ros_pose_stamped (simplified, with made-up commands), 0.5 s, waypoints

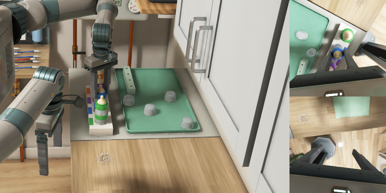R 375 -282 183, 0 0 -100, 0 -100 0, 128. L 421 231 119, 1 0 -100, -65 -76 0, 49. Base. Camera 716 -1343 1052, -6 86 -51, 99 12 8
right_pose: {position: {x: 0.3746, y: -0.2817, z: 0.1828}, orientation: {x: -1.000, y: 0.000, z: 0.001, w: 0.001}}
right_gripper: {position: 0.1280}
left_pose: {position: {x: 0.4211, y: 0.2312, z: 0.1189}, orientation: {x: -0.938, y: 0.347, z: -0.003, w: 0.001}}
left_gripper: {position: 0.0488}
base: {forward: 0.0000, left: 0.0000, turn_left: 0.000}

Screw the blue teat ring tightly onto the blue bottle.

right_pose: {position: {x: 0.3749, y: -0.2817, z: 0.1828}, orientation: {x: -1.000, y: 0.000, z: 0.001, w: 0.000}}
left_pose: {position: {x: 0.4205, y: 0.2317, z: 0.1172}, orientation: {x: -0.855, y: 0.519, z: -0.001, w: 0.001}}
left_gripper: {position: 0.0388}
base: {forward: -0.0001, left: -0.0002, turn_left: 0.000}
